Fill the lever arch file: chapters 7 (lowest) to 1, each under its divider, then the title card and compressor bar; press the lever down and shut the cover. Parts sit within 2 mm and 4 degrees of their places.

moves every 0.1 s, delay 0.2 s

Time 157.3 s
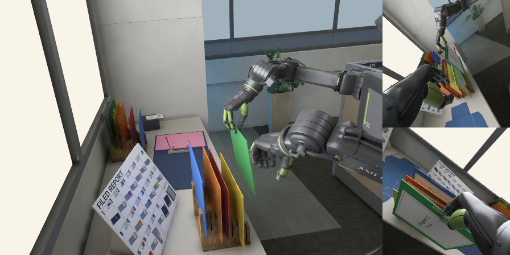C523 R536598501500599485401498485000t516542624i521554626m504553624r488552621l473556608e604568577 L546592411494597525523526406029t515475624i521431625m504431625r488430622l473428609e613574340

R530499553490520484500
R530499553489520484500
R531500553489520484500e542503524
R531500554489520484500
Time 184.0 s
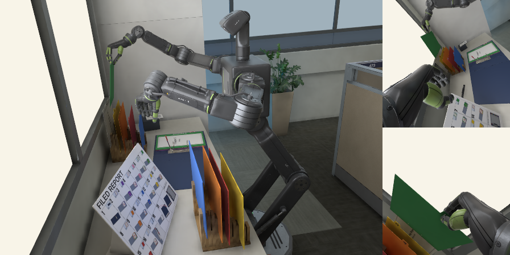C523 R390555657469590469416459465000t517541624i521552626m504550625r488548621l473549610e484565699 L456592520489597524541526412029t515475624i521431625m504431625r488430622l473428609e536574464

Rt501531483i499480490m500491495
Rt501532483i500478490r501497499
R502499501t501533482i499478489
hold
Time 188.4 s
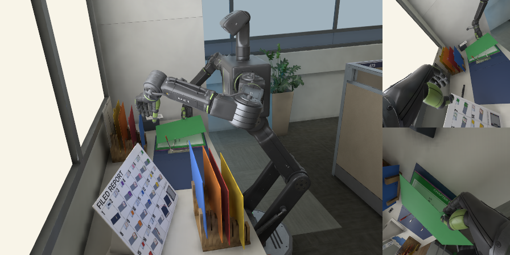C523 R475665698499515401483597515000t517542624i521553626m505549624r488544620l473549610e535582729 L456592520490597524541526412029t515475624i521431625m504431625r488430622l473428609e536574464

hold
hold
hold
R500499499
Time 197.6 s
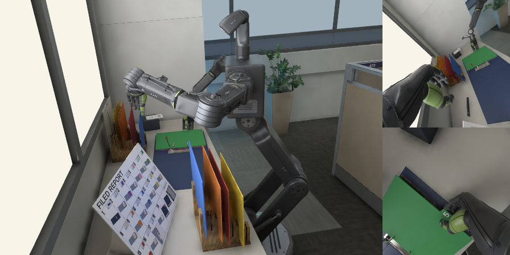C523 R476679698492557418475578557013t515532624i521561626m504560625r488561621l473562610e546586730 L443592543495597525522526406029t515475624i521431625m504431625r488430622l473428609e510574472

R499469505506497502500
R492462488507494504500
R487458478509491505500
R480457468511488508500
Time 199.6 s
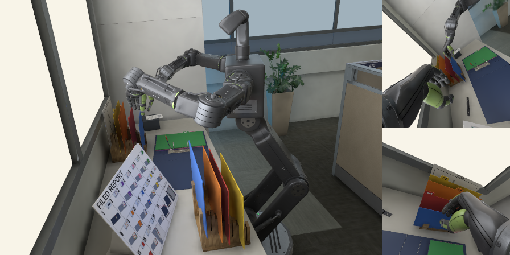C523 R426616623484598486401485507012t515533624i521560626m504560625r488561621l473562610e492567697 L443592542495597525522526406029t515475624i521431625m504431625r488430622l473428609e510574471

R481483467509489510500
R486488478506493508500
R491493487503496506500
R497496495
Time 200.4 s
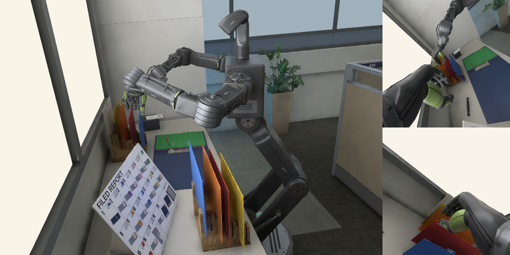C523 R415608607469595497406469486012t515533624i521560626m504560625r488561621l473562610e484563682 L443592542495597525522526406029t515475624i521431625m504431625r488430622l473428609e510573471

B498503500
B494507500
B489513499
B485518500
B480523500
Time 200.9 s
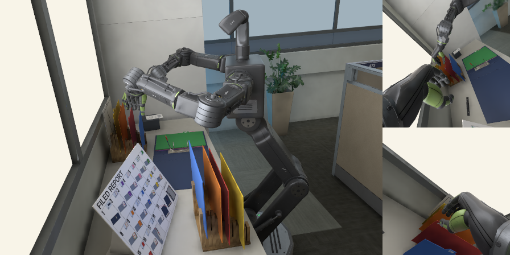C523 R416608605469595497406469486012t515533624i521560626m504560625r488561621l473562610e486563679 L444592540495597525522526406029t515475624i521431625m504431625r488430622l473428609e512573468

B476528500
B473532500
B470537500
B466540500
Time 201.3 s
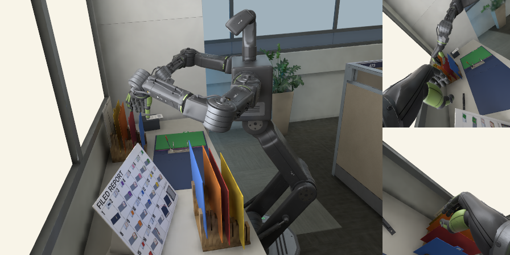C523 R424608594469595497406469486012t515533624i521560626m504560625r488561621l473562610e495563666 L452592529495597525522526406029t515475624i521431625m504431625r488430622l473428609e520573455

B463544500
B460547500
B458550500
B456552500
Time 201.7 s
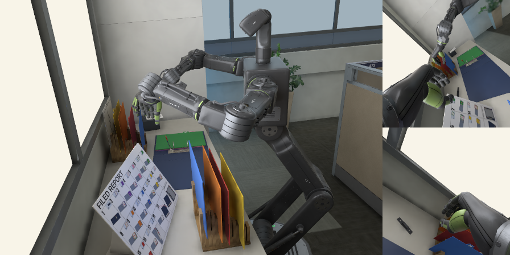C523 R438608571469595497406469486012t515533624i521560626m504560625r488561621l473562610e508563646 L466592506495597525522526406029t515475624i521431625m504431625r488430622l473428609e534573435

B455554500
B454555499
B453555500
B453556500
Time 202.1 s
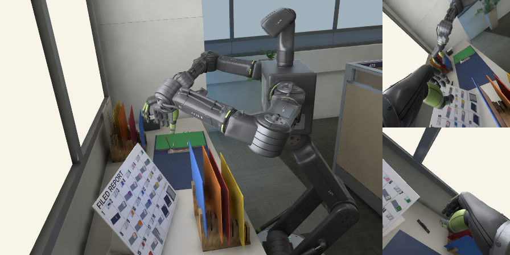C523 R455608545469595497406469486012t515533624i521560626m504560625r488561621l473562610e525563621 L483592481495597525522526406029t515475624i521431625m504431625r488430622l473428609e550573410

B453556500
B454555500
B455553500
B457552500
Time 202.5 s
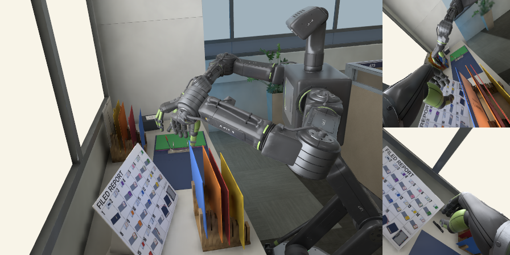C523 R472608519469595497406469486012t515533624i521560626m504560625r488561621l473562610e542563594 L500592454495597525522526406029t515475624i521431625m504431625r488430622l473428609e567573383

B458550500
B460547500
B463543500
B467540500
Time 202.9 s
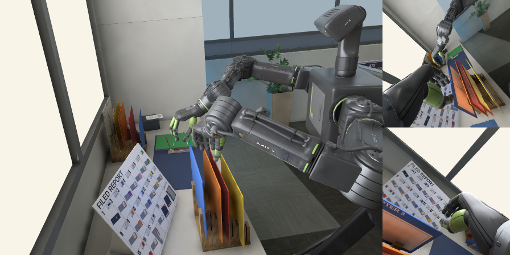C523 R487608495469595497406469486012t515533624i521560626m504560625r488561621l473562610e558563571 L515592431495597525522526406029t515475624i521431625m504431625r488430622l473428609e582573360

B470536500
B473532499
B477527499
B481523500
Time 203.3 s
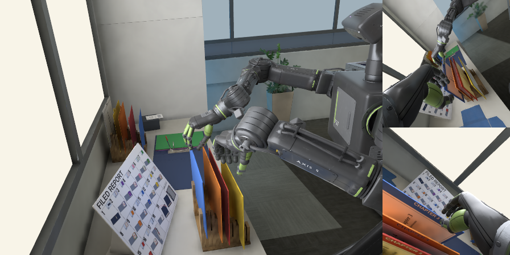C523 R499608478469595497406469486012t515533624i521560626m504560625r488561621l473562610e569563554 L527592413495597525522526406029t515475624i521431625m504431625r488430622l473428609e593573343

B485517500
B489512500
B494507500
hold
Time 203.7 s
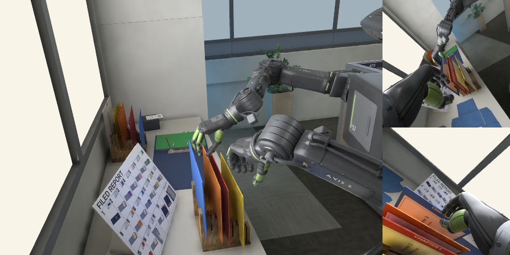C523 R504608470469595497406469486012t515533624i521560626m504560625r488561621l473562610e575563545 L532592405495597526522526406029t515475624i521431625m504431625r488430622l473428609e599573334

hold
hold
hold
hold
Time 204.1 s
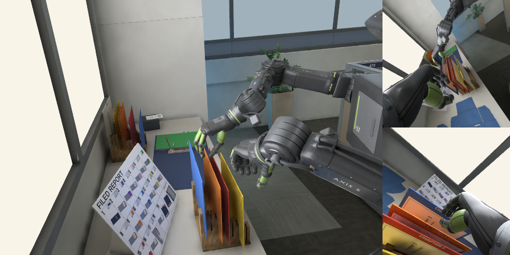C523 R505608469469595497406469486012t515533624i521560626m504560625r488561621l473562610e575563544 L533592405495597525522526406029t515475624i521431625m504431625r488430622l473428609e600573333

hold
hold
hold
hold
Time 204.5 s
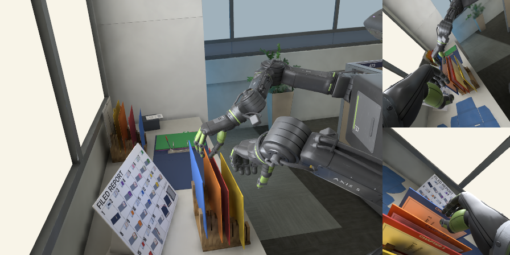C523 R505608469469595497406469486012t515533624i521560626m504560625r488561621l473562610e575563544 L533592404495597525522526406029t515475624i521431625m504431625r488430622l473428609e600573333

hold
Re499506500
R502498500e498518502
Re497530502
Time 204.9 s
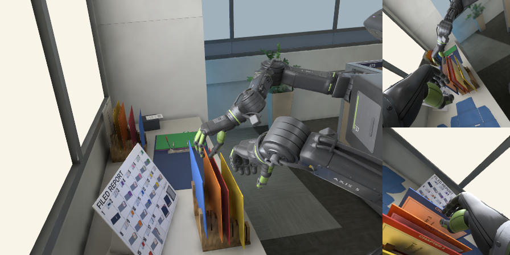C523 R505608469469595497406469486012t515533624i521560626m504560625r488561621l473562610e575564544 L533592404495597525522526406029t515475624i521431625m504431625r488430622l473428609e600573333

Re497534500
Re498534497 Le500500500
Re499535496
Re499534492
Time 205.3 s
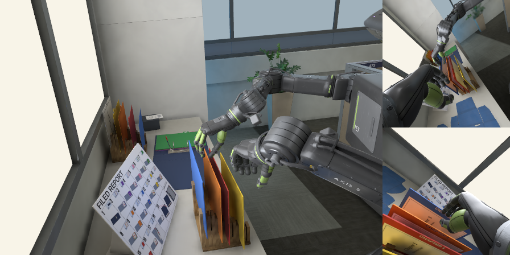C523 R505608469469595497406469486012t515533624i521560626m504560625r488561621l473562610e574577544 L533592404495597525522526406029t515475624i521431625m504431625r488430622l473428609e600573333

Re500534490
Re501526492
hold
hold
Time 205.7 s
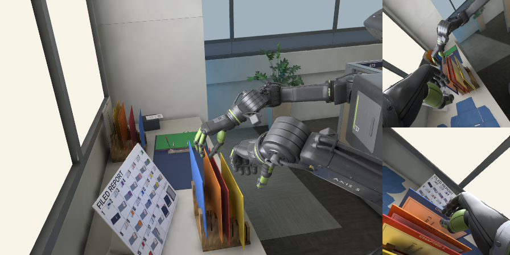C523 R505608469469595497406469486012t515533624i521560626m504560625r488561621l473562610e574591541 L533592404495597525522526406029t515475624i521431625m504431625r488430622l473428609e600573333

hold
R502506506499500500500
R503514511
R503518513499500500500
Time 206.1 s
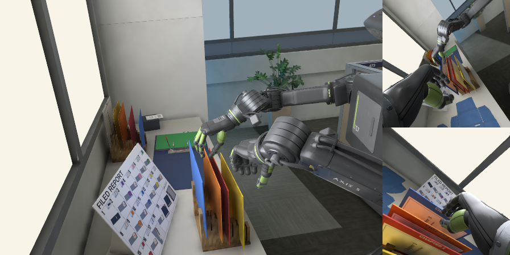C523 R505608469469595497406469486012t515533624i521560626m504560625r488561621l473562610e575592542 L533592404495597525522526406029t515475624i521431625m504431625r488430622l473428609e600573333

R503516512
R502515508499500500500
R502512503
R500509500
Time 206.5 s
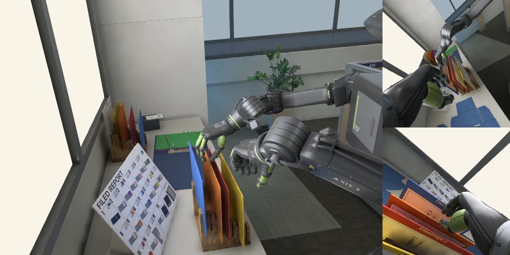C523 R506616474469595496406469486012t515533624i521560626m504560625r488561621l473562610e578597546 L533592404495597525522526406029t515475624i521431625m504431625r488430622l473428609e600573333

R499506500
R500506500
R500506501
R499506501
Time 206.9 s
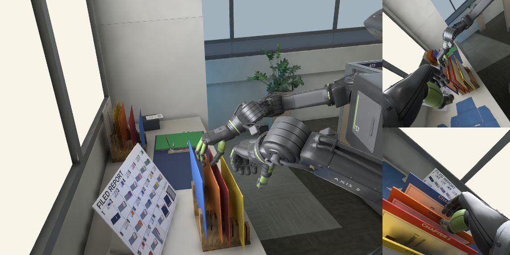C523 R505620474469595495406469486012t515533625i521560626m504560625r488561621l473562610e578599546 L533592404495597525522526406029t515475624i521431625m504431625r488430622l473428609e600573333

R499506501i500494500m500496501r500496500l500494500
hold
R500501501i500493500m500495500r500496500l500494500
Ri500494499m500494499r500496500l500495499
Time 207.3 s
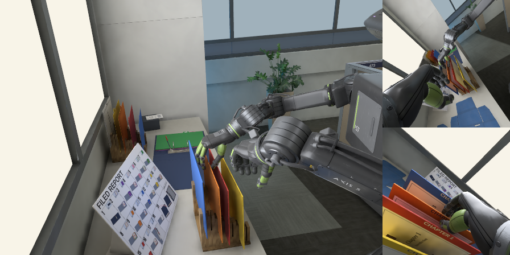C523 R505623474469595495406469486010t515532625i521556626m504558626r488558621l472558610e579600546 L533592404495597525522526406029t515475624i521431625m504431625r488430622l473428609e600573333

Ri500496499m500496499r500494500l500495500
Rt501513497i500495498m500498499r500493500l500496500
Rt503526490i499490495m500496497
Rt505539481i499483491m501493495
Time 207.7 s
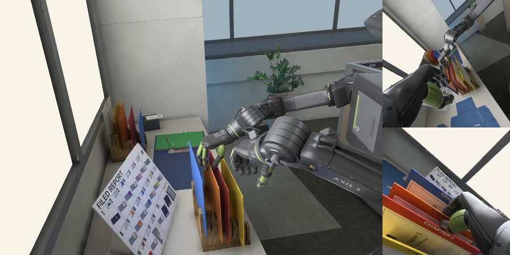C523 R505623474469595495406469486004t515532625i521550625m504552625r488552622l472552610e579600546 L533592404495597525522526406029t515475624i521431625m504431625r488430622l473428609e600573333

Rt506539479i499483491m501493496r501495497l501496498
Ri499481490m500493497r501494497
Rm500493497
Rl502496499
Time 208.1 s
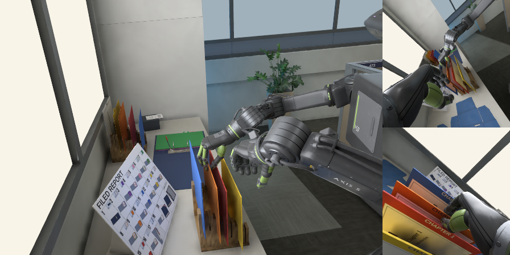C523 R505623473470595496406469486000t515537623i519549624m505550623r488550621l472553610e579601546 L533592404495597525522526406029t515475624i521431625m504431625r488430622l473428609e600573333

hold
hold
hold
R500495501
R500491501500500500500
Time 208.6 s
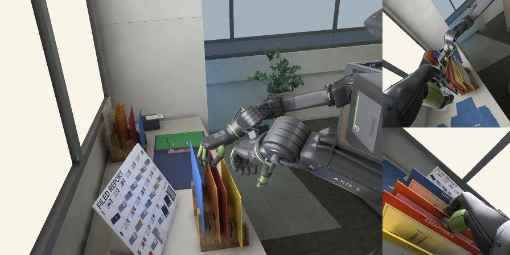C523 R505623474470595495406469486000t515537623i521549624m505550623r488550621l472552610e579601546 L533592404495597525522526406029t515475624i521431625m504431625r488430622l473428609e600573333

R500482501500499499500
R501474501501498496500
R501464501502497493500e490472494
R500456501503496492500t504536481i498480489e489465492
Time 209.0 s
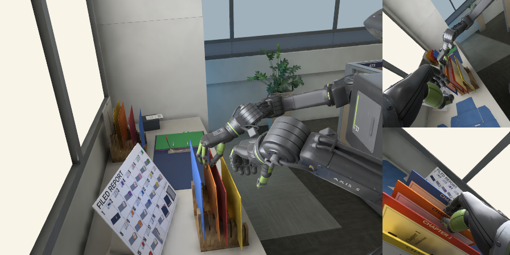C523 R505617474473596495405473483000t515537623i521549624m505550623r488549621l472551610e577597546 L533592404495597525522526406029t515475624i521431625m504431625r488430622l473428609e600573333

R499449502503495492500
R498446504503495493500
R496442506502497496500
R494440507502498498500
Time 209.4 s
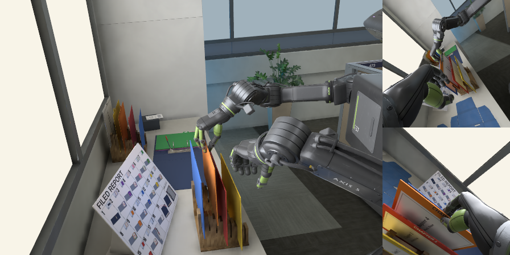C523 R504600474484599498404484477000t516538623i521550624m505549623r488548621l473549609e573582542 L533592404495597525522526406029t515475624i521431625m504431625r488430622l473428609e600573333

R494440509502499500500
R495443511
R501453516500502500500
R507467522498504498500e505479505
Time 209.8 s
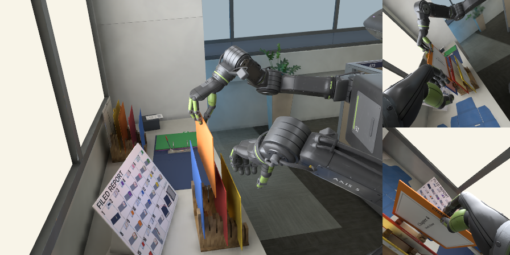C523 R502575477486599500404487474000t516538623i521550624m505549623r488548621l473549609e572566537 L533592404495597525522526406029t515475624i521431625m504431625r488430622l473428609e600573333

R516486532497507495500e508492519
R523501540495510492500e510504529
R529513545494513490500
R533519547494514489500
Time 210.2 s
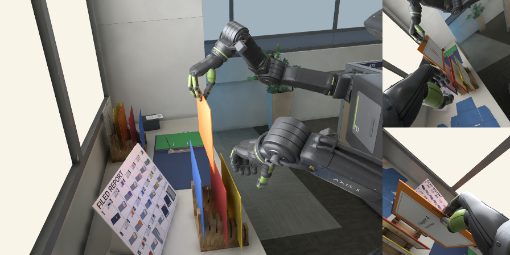C523 R507564488491600498402491481000t516538623i521550624m505549623r488548621l474549609e576562544 L533592404495597525522526406029t515475624i521431625m504431625r488430622l473428609e600573333

R534522548494514489500
R534523548493514489500
R535523548493514488500t504535481i497479488r500497499l499500500e530512541
R535523549493514488500e535508541
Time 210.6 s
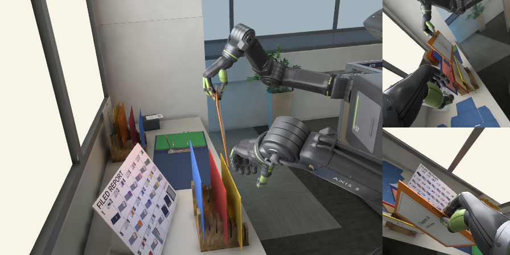C523 R522574509506599486400507504000t515538623i521550624m505549623r488548621l474549609e584571561 L533592404495597525522526406029t515475624i521431625m504431625r488430622l473428609e600573333

R535522549494514488500e537510537
R534523549494514488500
R534524549493514488500
R535522548493514489500
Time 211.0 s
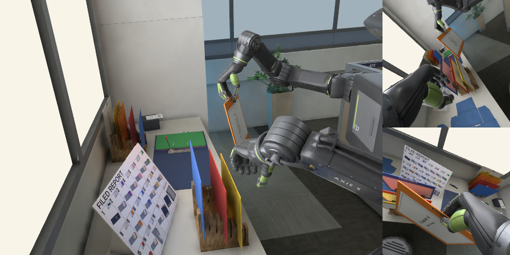C523 R538585529518595474406525523000t515537623i521549624m505549623r488548621l473549609e600576578 L533592404495597525522526406029t515475624i521431625m504431625r488430622l473428609e600574333

R535523548494514489500
R534523548494514488500
R534523548493514488500
R534522547494513489500e548498514
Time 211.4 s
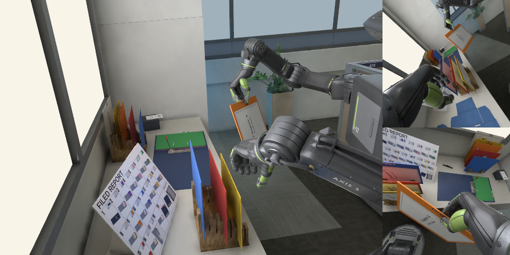C523 R551593547525589461416540537000t515537623i521549624m505549623r488548621l473549609e620580588 L533592404495597525522526406029t515475624i521431625m504431625r488430622l473428609e600574333

R531519542495512491500
R526516534495510492500t503535481r501496498
R519512524496507494500
R511506515498505496500
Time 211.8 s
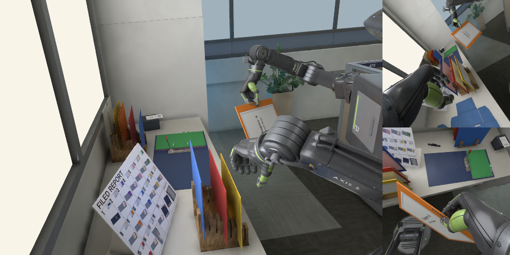C523 R566603567529579447433557548000t515537623i521549624m505549623r488548621l473549609e639579593 L533592405495597525522526406029t515475624i521431625m504431625r488430622l473428609e600573333

R505502507
hold
hold
hold
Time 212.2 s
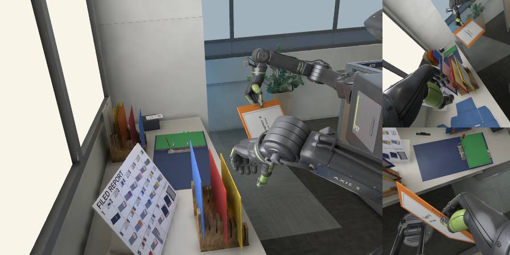C523 R569606571529577444437560549000t515537623i521549624m505549622r488548621l473549609e642579593 L533592404495597525522526406029t515475624i521431625m504431625r488430622l473428609e600573333

hold
hold
hold
B502497500
B506492501
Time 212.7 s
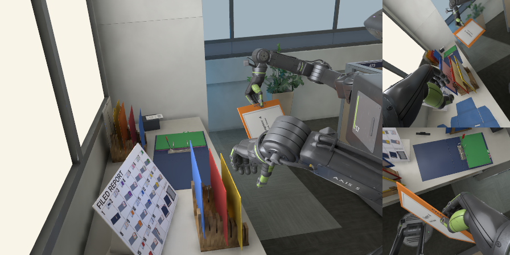C523 R569605571530577444437560549000t515537623i521549624m505549622r488548621l473549609e642579593 L533592404495597525522526406029t515475624i521431625m504431625r488430622l473428609e600573333

B510487501
R500501503499500499500 B514482501
B519476501
B523471502
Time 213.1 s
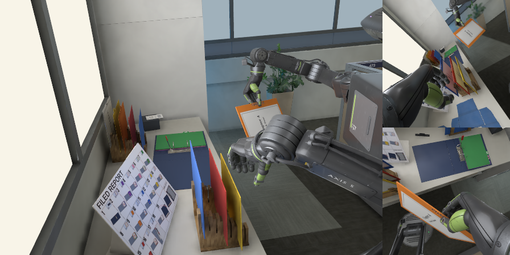C523 R566605575530577444437560549000t515537623i521549624m505549622r488548621l473549609e639579598 L530592409494597526522526406029t515475624i521431625m504431625r488430622l473428609e597573339

B526467502
Ri497479487 B529462502
B533458502
B536455503
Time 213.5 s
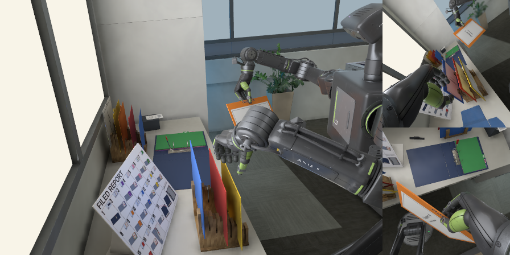C523 R556605590530577444437560549000t515537624i521549624m505549622r488548621l473549609e629579614 L521592424494597525523526406029t515475624i521431625m504431625r488430622l473428609e588573354

B538452503
B540449503
B542446503
B543444503
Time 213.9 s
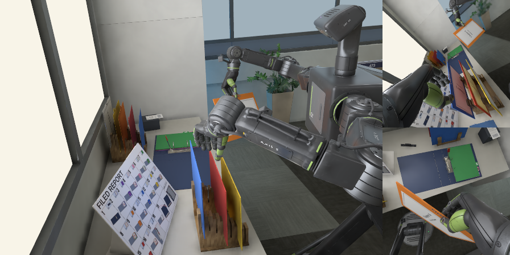C523 R539605615531577444437560548000t515537624i521549624m505549622r488548621l473549609e613579636 L506592448494597525524526406029t515475624i521431625m504431625r488430622l473428609e575573375

B544443503
B545443503
B545443503
B545443503
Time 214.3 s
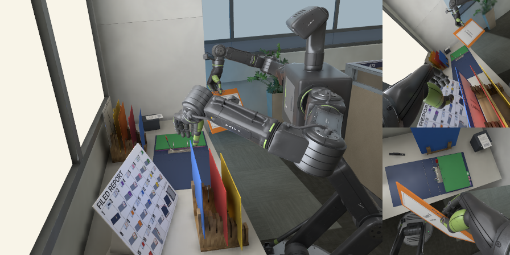C523 R524606638531577444436561548000t515537624i521549624m505549622r488548621l473549609e596579662 L492592471494597525524526407029t515475624i521431625m504431625r488430622l473428609e560573401

B544443503
B543445504
B542447504
B540449503
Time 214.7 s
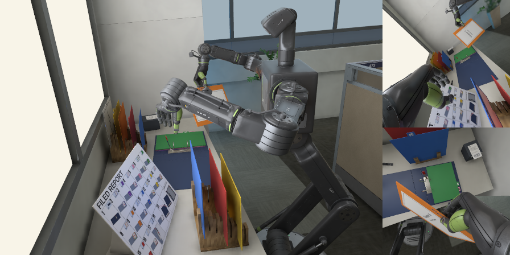C523 R506606664532577445436561547000t515537624i521549624m505549622r488548621l473549609e578579688 L475592496494597525525526407029t515475624i521431625m504431625r488430622l473428609e545573427

B538451502
B535455502
B532459502
B529463502
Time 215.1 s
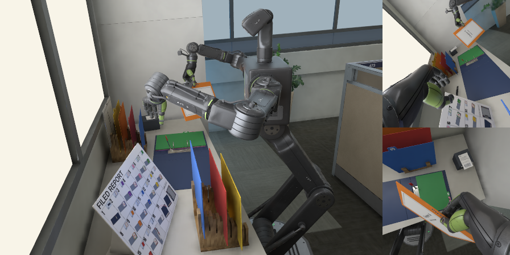C523 R488606688533577445435561546000t515537624i521549624m505549622r488548621l473549609e562579711 L460592520494597525526526407029t515475624i521431625m504431625r488430622l473428609e531573449

B526467502
B522472502
B518477502
B514482501
